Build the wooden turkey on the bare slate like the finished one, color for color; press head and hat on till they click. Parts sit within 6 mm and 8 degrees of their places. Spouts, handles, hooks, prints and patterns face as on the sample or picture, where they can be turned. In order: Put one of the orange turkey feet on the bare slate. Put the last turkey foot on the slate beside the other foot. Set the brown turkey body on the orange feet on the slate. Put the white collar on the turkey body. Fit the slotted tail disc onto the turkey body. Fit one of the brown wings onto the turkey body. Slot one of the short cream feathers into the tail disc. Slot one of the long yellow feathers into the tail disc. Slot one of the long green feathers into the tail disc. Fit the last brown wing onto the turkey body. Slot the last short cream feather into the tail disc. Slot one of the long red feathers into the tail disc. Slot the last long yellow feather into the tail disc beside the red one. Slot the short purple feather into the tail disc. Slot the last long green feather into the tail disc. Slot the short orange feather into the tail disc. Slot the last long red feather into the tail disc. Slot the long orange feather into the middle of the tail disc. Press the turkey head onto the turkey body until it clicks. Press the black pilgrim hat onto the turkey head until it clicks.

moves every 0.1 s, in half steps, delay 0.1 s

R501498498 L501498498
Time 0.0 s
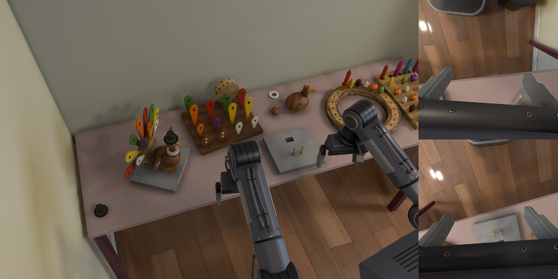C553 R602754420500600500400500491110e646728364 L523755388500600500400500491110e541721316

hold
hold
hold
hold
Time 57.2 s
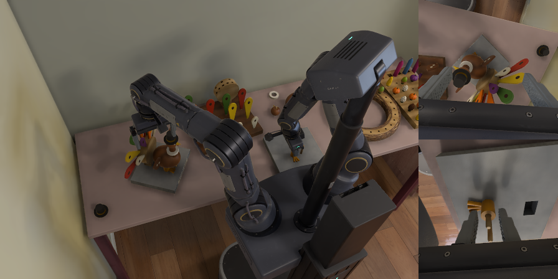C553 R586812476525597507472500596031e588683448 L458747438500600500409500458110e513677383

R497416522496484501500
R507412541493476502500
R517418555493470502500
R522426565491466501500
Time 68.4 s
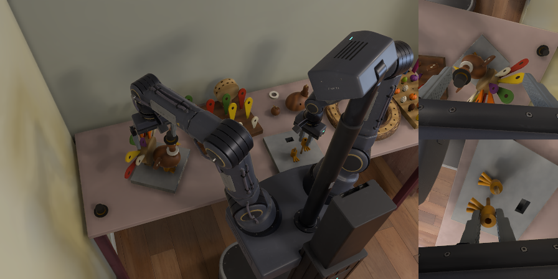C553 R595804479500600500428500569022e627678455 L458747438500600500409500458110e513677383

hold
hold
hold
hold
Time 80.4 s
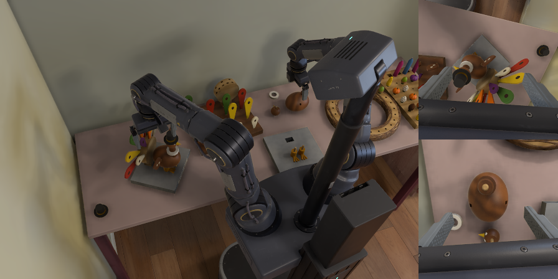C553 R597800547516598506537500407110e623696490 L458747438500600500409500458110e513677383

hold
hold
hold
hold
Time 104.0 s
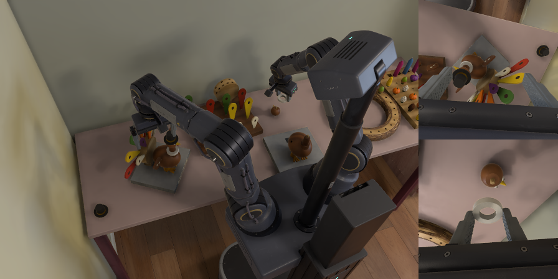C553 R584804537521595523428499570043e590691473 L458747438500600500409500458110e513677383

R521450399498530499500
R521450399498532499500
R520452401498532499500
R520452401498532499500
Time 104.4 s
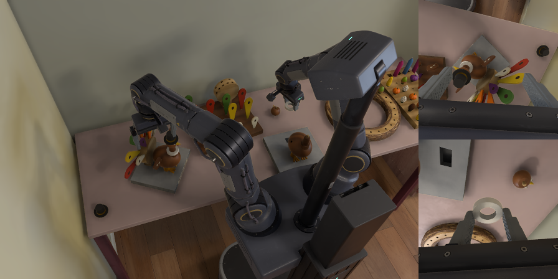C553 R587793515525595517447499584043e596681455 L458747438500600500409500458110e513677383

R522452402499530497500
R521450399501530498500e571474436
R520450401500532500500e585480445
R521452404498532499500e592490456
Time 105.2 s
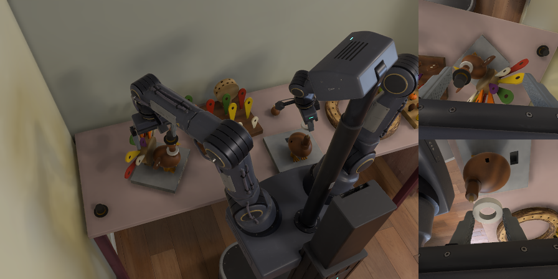C553 R595775475531595504487500599043e633676438 L458747438500600500409500458110e513678383

R505516472500508500500e499498496
R502524488e474496489
R501524496500502500500e470496488
hold
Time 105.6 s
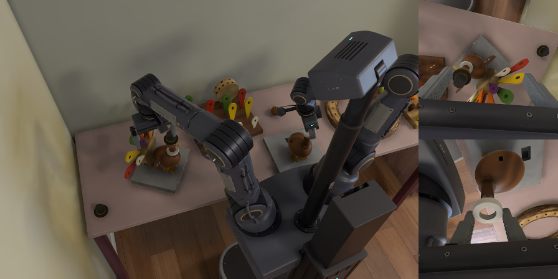C553 R595780471531595503491500600043e629676436 L458747438500600500409500458110e513677383

R502504501
hold
hold
R501498498
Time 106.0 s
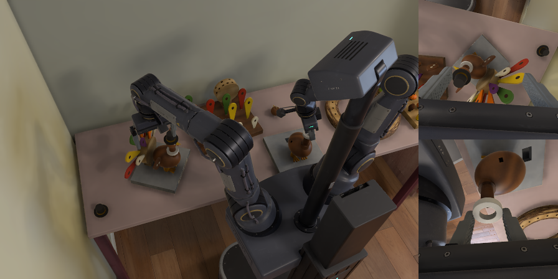C553 R595780471531595503491500600043e629676436 L458747438500600500409500458110e513677383

hold
hold
hold
hold
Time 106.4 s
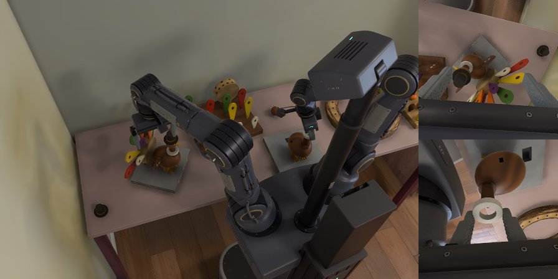C553 R595780471531595503491500600043e629676436 L458747438500600500409500458110e513677383

hold
R500500500
hold
R500504500
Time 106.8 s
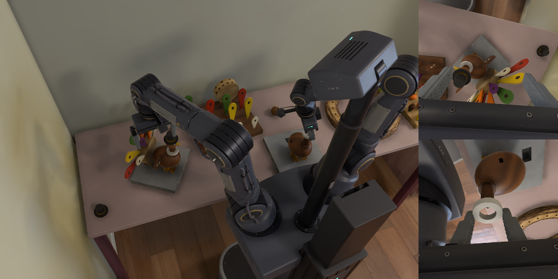C553 R595780471531595503491500600043e628676436 L458747438500600500409500458110e513677383

R501508498
R501510498
R503512499
R503512499
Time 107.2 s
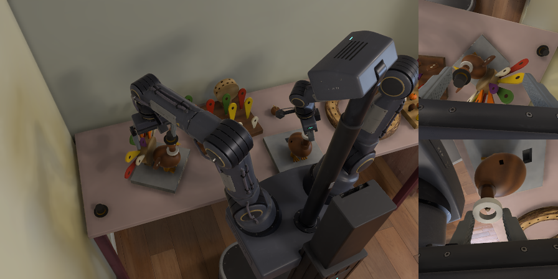C553 R595782471531595503491500600043e625675435 L458747438500600500409500458110e513677383

R501510498
R501510498
R502510501
R502510501
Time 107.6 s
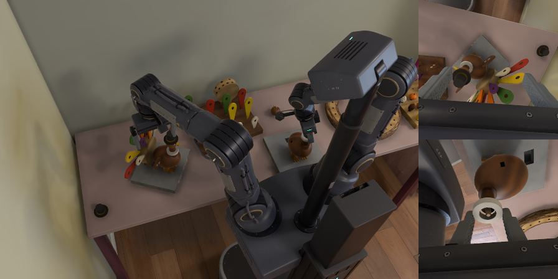C553 R595785471531595503491500600043e622675434 L458747438500600500409500458110e513677383

R503510499
R501510498
R501510498
R503510499
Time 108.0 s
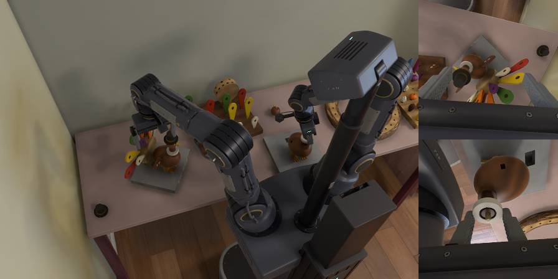C553 R595787471531595503492500600043e618675434 L458747438500600500409500458110e513677383

R503512499
R503512499
R500510500
R500510500
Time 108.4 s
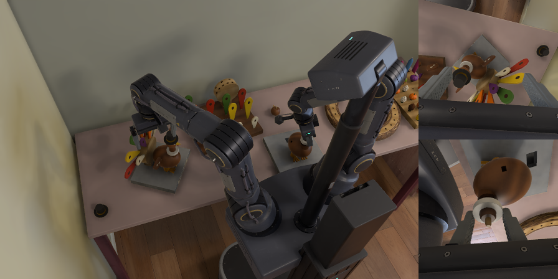C553 R595790471531595503491500600043e615675434 L458747438500600500409500458110e513677383

R503510499
R503510499
R501510498
R501510498
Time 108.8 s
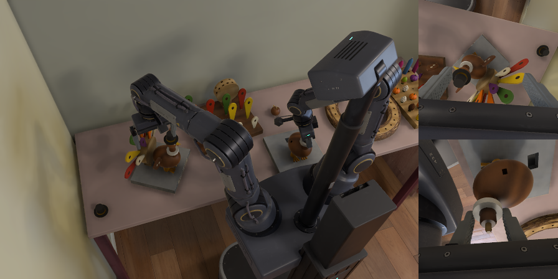C553 R595792471531595503491500600043e611676434 L458747438500600500409500458110e513677383

R503510499
R503510499
R503508499
R503500499
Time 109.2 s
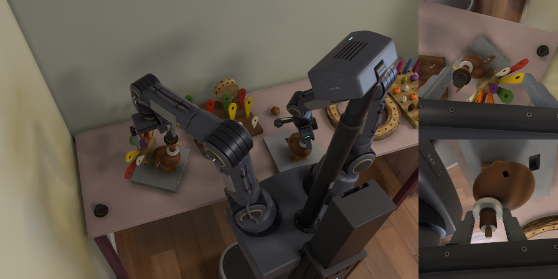C553 R595794471531595503491500600043e609676435 L458747438500600500409500458110e513677383

hold
R502500501
hold
hold
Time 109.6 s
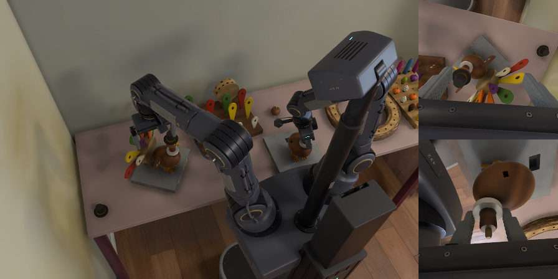C553 R595794471531595503491500600043e610676435 L458747438500600500409500458110e513677383

hold
hold
hold
hold
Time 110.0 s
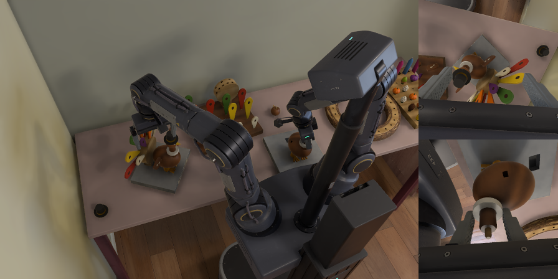C553 R595794471531595503491500600043e610676435 L458747438500600500409500458110e513677383

hold
hold
hold
hold
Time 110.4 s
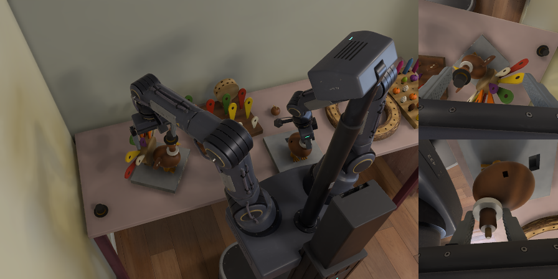C553 R595794471531595503491500600043e610676435 L458747438500600500409500458110e513677383

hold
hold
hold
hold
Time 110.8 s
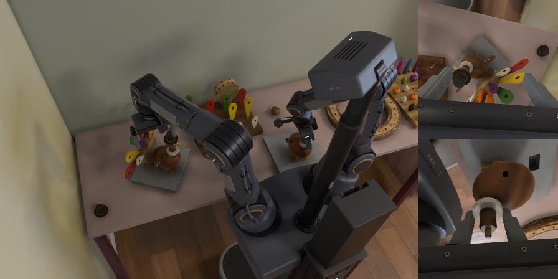C553 R595794471531595503491500600043e610676435 L458747438500600500409500458110e513677383

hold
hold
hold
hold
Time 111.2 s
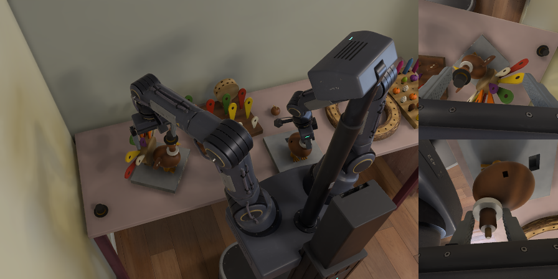C553 R595794471531595503491500600043e610676435 L458747438500600500409500458110e513677383

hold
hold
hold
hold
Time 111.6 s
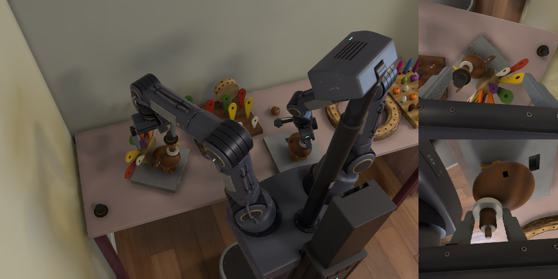C553 R595794471531595503491500600043e610676435 L458747438500600500409500458110e513677383

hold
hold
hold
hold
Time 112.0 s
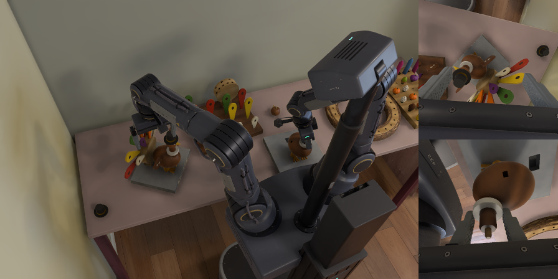C553 R595794471531595503491500600043e610676435 L458747438500600500409500458110e513677383

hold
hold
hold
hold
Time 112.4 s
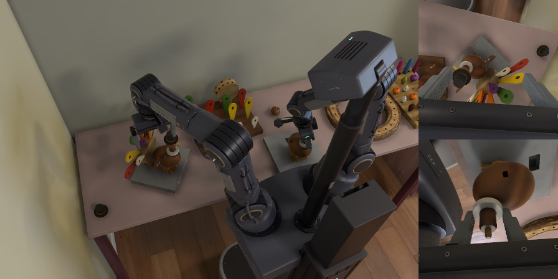C553 R595794471531595503491500600043e610676435 L458747438500600500409500458110e513677383

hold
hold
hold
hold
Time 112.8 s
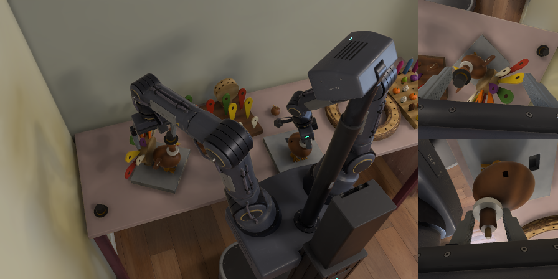C553 R595794471531595503491500600043e610676435 L458747438500600500409500458110e513677383

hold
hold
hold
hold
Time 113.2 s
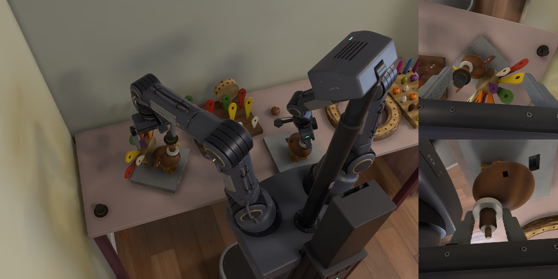C553 R595794471531595503491500600043e610676435 L458747438500600500409500458110e513677383

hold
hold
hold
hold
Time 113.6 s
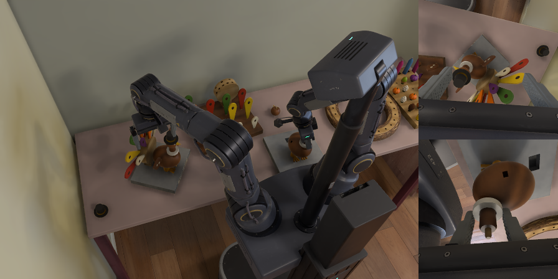C553 R595794471531595503491500600043e610676435 L458747438500600500409500458110e513677383

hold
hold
R501500498500500500515
hold
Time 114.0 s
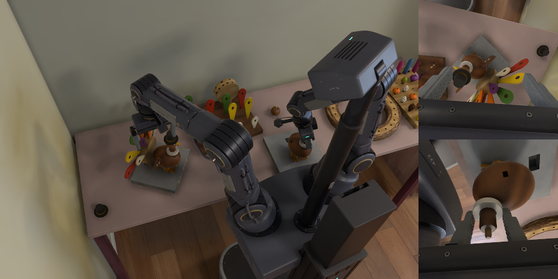C553 R595794471531595503491500600043e609676435 L458747438500600500409500458110e513677383

hold
hold
hold
hold
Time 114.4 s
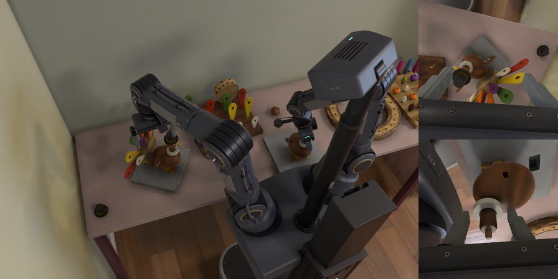C553 R595794471531595503491500600058e609676435 L458747438500600500409500458110e513677383

R502496501
R498486499
R494474498
R487460500
